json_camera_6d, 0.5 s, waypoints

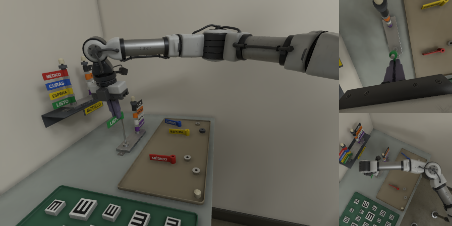R -190 6 592, 9 85 52, 97 5 -25, 4. Camera 381, -5 -92 -38
{"arm": {"position": [-0.190, 0.006, 0.592], "rotation": [0.242, -0.527, 0.814, 0.966, 0.052, -0.254], "gripper": 0.004}}

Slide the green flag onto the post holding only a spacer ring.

{"arm": {"position": [-0.188, 0.071, 0.619], "rotation": [0.242, -0.528, 0.814, 0.966, 0.050, -0.254], "gripper": 0.000}}
